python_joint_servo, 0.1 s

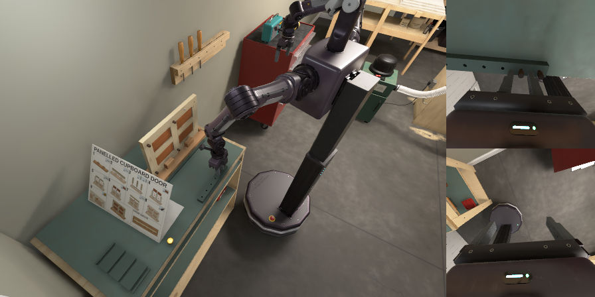R joints -32 132 34 117 -67 28 147, 430 -276 330, 0 0 -100, 0 -100 0, 110. L joints -13 105 -45 110 -37 1 -62, 205 485 55, -13 -4 -99, 25 -97 0, 30. Torso joints 856. Base. Camera -257 997 1050, 43 -48 -76, -71 -70 5
right.servo_j([-0.559, 2.310, 0.587, 2.047, -1.168, 0.483, 2.562])
right.gripper.move(0.110)
left.servo_j([-0.222, 1.825, -0.790, 1.918, -0.654, 0.015, -1.078])
left.gripper.move(0.030)
torso.move(0.856)
base.move(0.000, 0.000, 0.000)

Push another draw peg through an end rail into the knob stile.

left.servo_j([-0.223, 1.819, -0.786, 1.913, -0.660, 0.015, -1.080])
left.gripper.move(0.000)
